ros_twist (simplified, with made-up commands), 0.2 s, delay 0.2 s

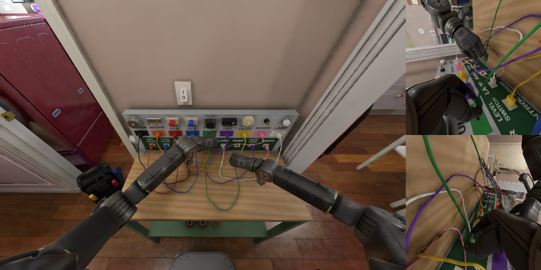R 548 -164 875, 81 -1 -59, 1 100 1, 7, tips 13 25 104, 13 51 105, 5 38 52, -8 36 47, -19 35 43. L 593 -36 959, 80 0 -59, 0 100 1, 6, tips 12 -27 104, 13 -52 105, 6 -38 52, -8 -36 47, -18 -35 43. Base. Head 0 45. Camera 135 -1 1463, 71 0 -71, 0 -100 0

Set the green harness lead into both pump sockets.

right_twist: {linear: {x: 0.071, y: -0.093, z: -0.012}, angular: {x: 0.00, y: 0.00, z: 0.00}}
right_gripper: {position: 0.000}
right_thumb: {thumb_x: 0.000, thumb_y: 0.000, thumb_z: 0.000}
right_index: {index_x: 0.000, index_y: 0.000, index_z: 0.000}
right_middle: {middle_x: 0.000, middle_y: 0.000, middle_z: 0.000}
right_ring: {ring_x: 0.000, ring_y: 0.000, ring_z: 0.000}
right_little: {little_x: 0.000, little_y: 0.000, little_z: 0.000}
left_twist: {linear: {x: 0.000, y: 0.000, z: 0.000}, angular: {x: 0.00, y: 0.00, z: 0.00}}
left_gripper: {position: 0.000}
left_thumb: {thumb_x: 0.000, thumb_y: 0.000, thumb_z: 0.000}
left_index: {index_x: 0.000, index_y: 0.000, index_z: 0.000}
left_middle: {middle_x: 0.000, middle_y: 0.000, middle_z: 0.000}
left_ring: {ring_x: 0.000, ring_y: 0.000, ring_z: 0.000}
left_little: {little_x: 0.000, little_y: 0.000, little_z: 0.000}
cmd_vel: {linear: {x: 0.000, y: 0.000}, angular: {z: 0.00}}
head: {pan: 0.00, tilt: 0.00}
